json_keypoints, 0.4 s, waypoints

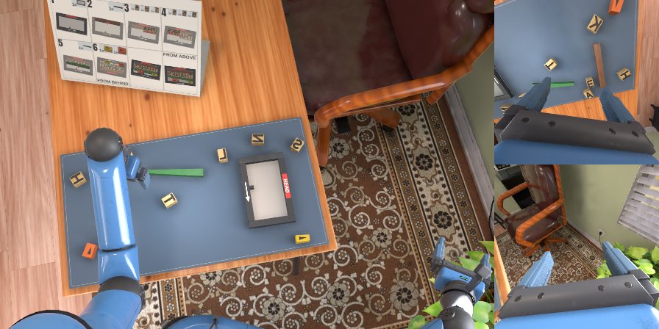R 509 -442 941, 83 -14 -54, -13 -99 7, 94. L 473 381 927, 0 0 -100, 0 100 0, 94. Base. Camera 170 -10 2211, 31 8 -95, 27 -96 0
{"right": {"points": [409.0, -424.6, 1005.1, 516.1, -385.5, 936.9, 501.3, -498.3, 944.3]}, "left": {"points": [472.6, 381.3, 1046.7, 472.7, 438.4, 926.7, 472.6, 324.4, 926.6]}, "base": [0.0, 0.0, 0.000]}

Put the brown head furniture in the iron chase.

{"right": {"points": [409.3, -424.5, 968.0, 516.2, -385.5, 899.5, 501.5, -498.2, 907.0]}, "left": {"points": [472.1, 381.1, 1009.7, 472.3, 438.2, 889.8, 472.2, 324.2, 889.7]}, "base": [0.0, -0.1, 0.000]}
